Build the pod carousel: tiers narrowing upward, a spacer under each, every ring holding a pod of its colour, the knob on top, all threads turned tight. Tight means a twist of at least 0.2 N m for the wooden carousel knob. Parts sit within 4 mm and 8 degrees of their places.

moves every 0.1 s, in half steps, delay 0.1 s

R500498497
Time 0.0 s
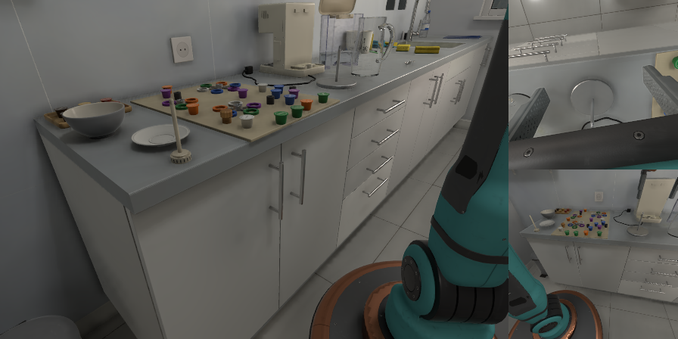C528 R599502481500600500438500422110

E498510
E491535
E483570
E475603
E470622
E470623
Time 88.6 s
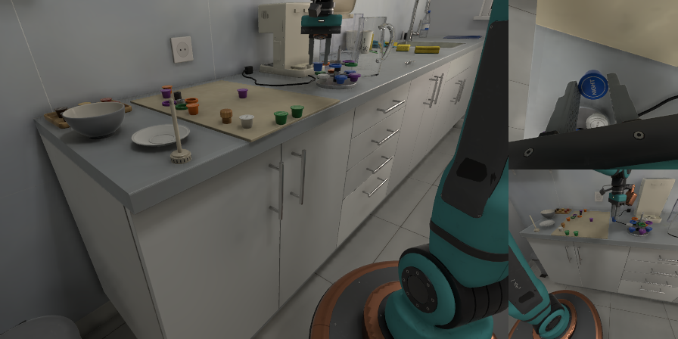C528 R551535487499600500403499523033

R590478604
R570490580
R550498556
R530502530
hold
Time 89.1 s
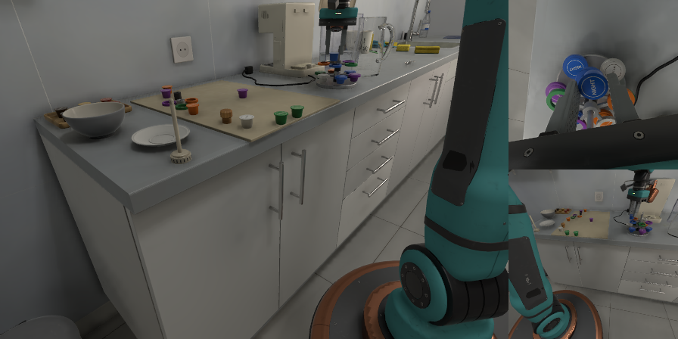C528 R566533504499600500403500523033

hold
hold
hold
R499506496
R499516496
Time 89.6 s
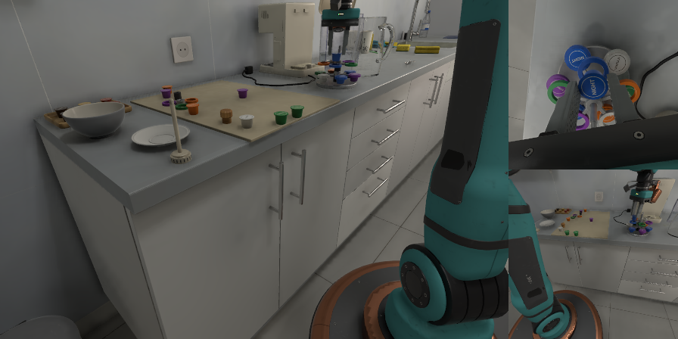C528 R567533505500600500403500523033

R499530496
R499538496
R499536496
R499528496500500500512
hold
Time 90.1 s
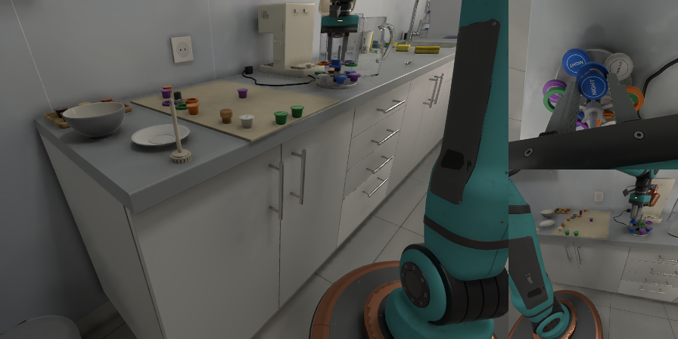C528 R567539505500600500403500523033

R501506498
hold
hold
hold
R497488497
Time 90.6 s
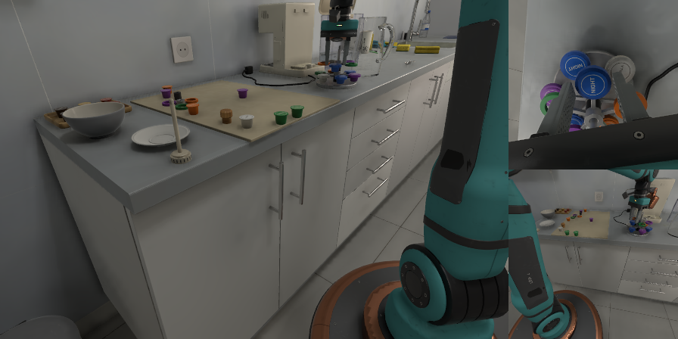C528 R567541505500600500403500523045

R492476494
R472466486
R445462476
R414470465
R389482454
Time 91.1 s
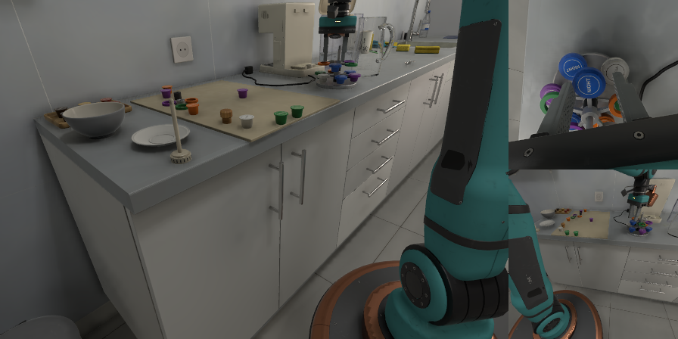C528 R563536503500600500403500523045

R373494448
R364504446
R362510444
R361514444
R363516444
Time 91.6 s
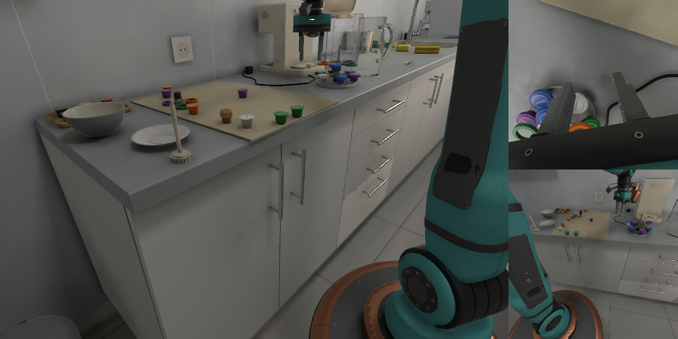C528 R539536495500600500403500523045

R363516444
R363518444
R364520446
R364524446
R366526445
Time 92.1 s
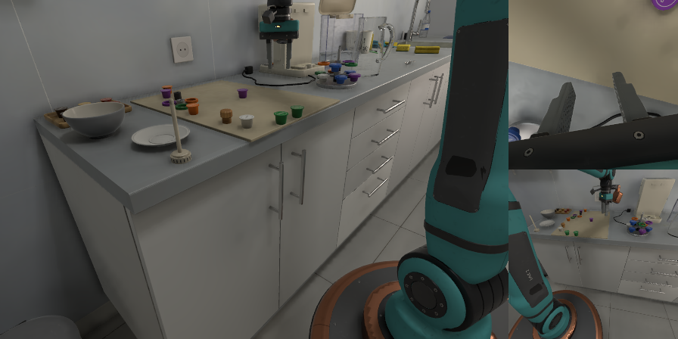C528 R513540485500600500403500523045

R375526449
R390526454
R418524466
R443522476
R470514486
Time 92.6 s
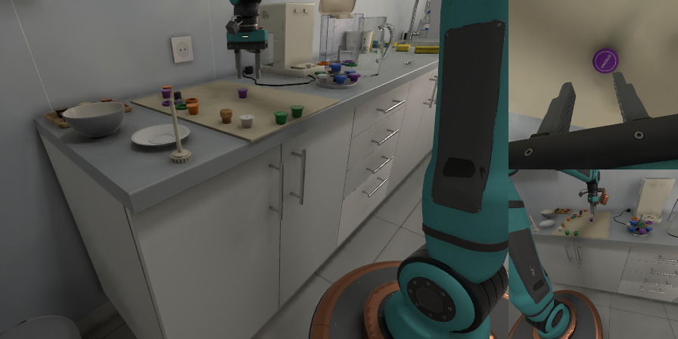C528 R492545476500600500403500523045

hold
hold
hold
R500498498
hold
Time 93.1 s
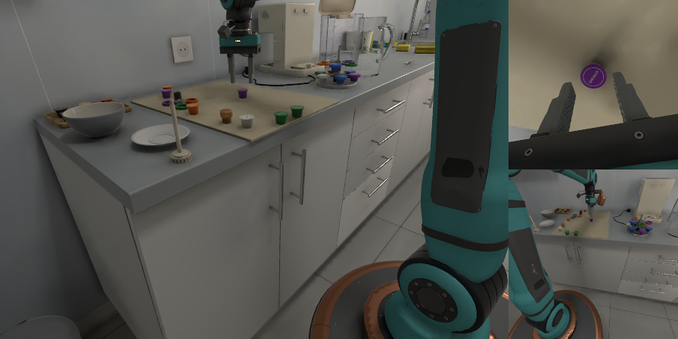C528 R489547475500600500403500523045

hold
R501506498
R501514498
R501526498
R500534500
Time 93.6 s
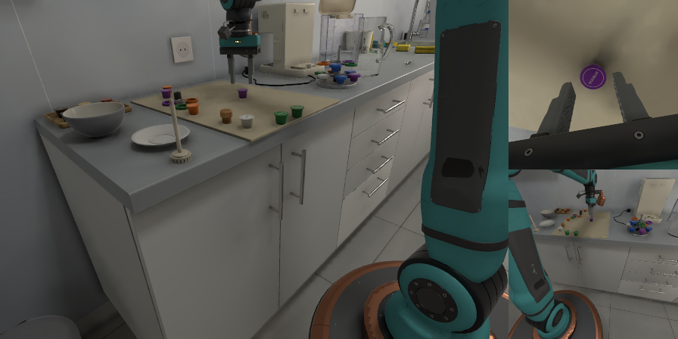C528 R489548475500600500403500523045

R500530498
R500522498
hold
hold
hold
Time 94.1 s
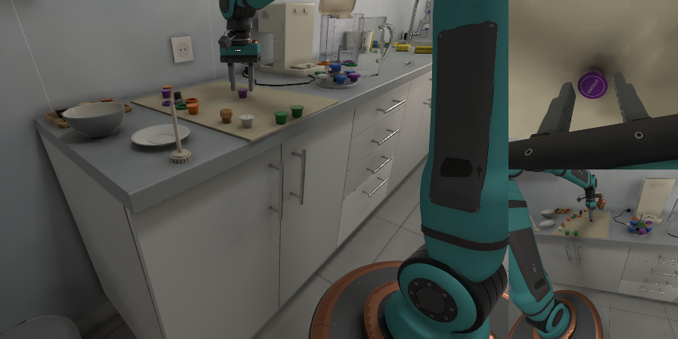C528 R489553475500600500403500523045

R501498498500500500487
hold
hold
R502498500500500500497
hold
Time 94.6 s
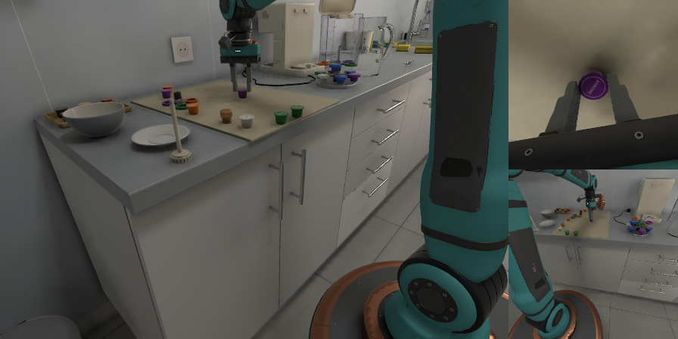C528 R489553475500600500403500523033

R500498498500500500496
R500498498502500500509
hold
hold
R501498498500500500500
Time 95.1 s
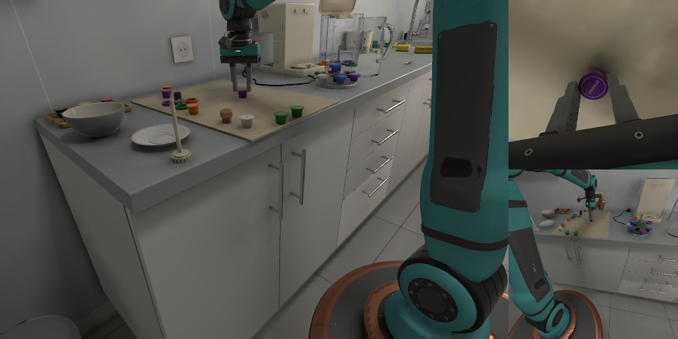C528 R489553476500600500403500523033

hold
hold
hold
R504488499
R509476504
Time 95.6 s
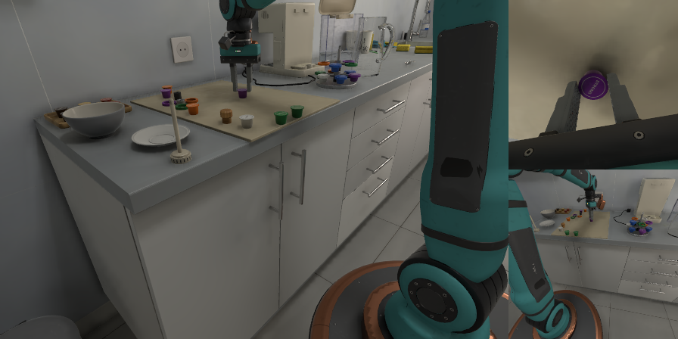C528 R489553475500600500403500523033

R529460520
R554448539
R584444558
R605444572
R617448579500498500500
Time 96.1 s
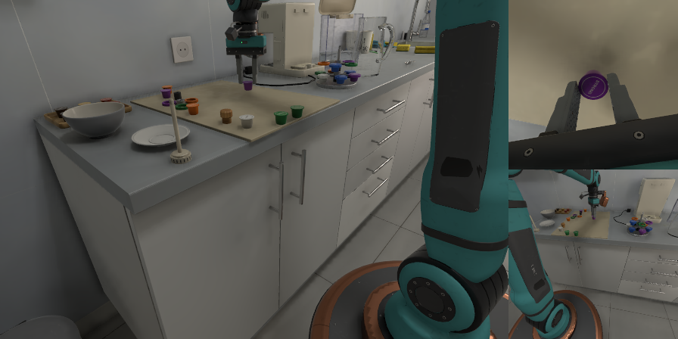C528 R497546481500600500403500523033

R623452584
R625456586
R626458586
R628460586
R630462583502498498500
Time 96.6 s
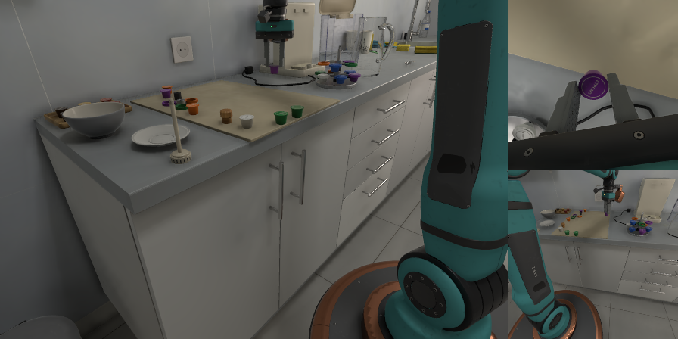C528 R520538498499600499403499522033

R632464583
R631468581
R634472579
R635476575
R634480569
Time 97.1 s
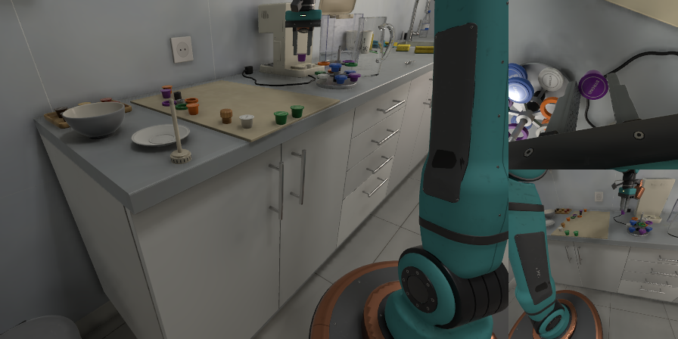C528 R544532513500600500402500521033

R632486559
R626492542
R621496527
R617502511500502500500
R610506498
